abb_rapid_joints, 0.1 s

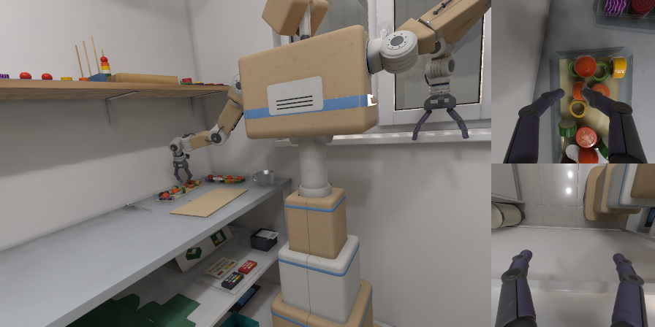R joints -31 129 13 138 -50 5 66, 248 -381 227, 0 0 -100, 0 100 0, 126, tips 0 -74 146, 0 74 147. L joints 10 40 107 53 9 -79 -10, 48 805 48, 26 24 -94, 26 -95 -17, 27, tips 0 22 146, 0 -21 147. Torso joints 656. Base. Camera -919 -366 381, 79 59 -18, 57 -81 -12
T_ROB_R: MoveAbsJ [-31.2,129.1,13.2,138.4,-50.1,5.4,65.9], vmax, fine, tool0;
T_ROB_R: g_MoveTo 126.1;
T_ROB_R: Set_thumb [0.0,-74.4,146.1];
T_ROB_R: Set_index [0.0,73.6,146.7];
T_ROB_L: MoveAbsJ [9.8,39.6,106.5,52.9,8.8,-78.7,-10.4], vmax, fine, tool0;
T_ROB_L: g_MoveTo 26.9;
T_ROB_L: Set_thumb [0.0,22.0,146.0];
T_ROB_L: Set_index [0.0,-21.5,147.2];
Set_torso [656.5];
Set_base [0.0,0.0,0.0];

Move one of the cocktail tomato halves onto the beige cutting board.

T_ROB_L: MoveAbsJ [10.1,39.6,106.8,53.4,8.3,-76.9,-10.9], vmax, fine, tool0;
T_ROB_L: g_MoveTo 26.4;
T_ROB_L: Set_thumb [0.0,22.0,146.1];
T_ROB_L: Set_index [0.0,-21.6,147.2];
Set_base [0.2,0.0,0.0];
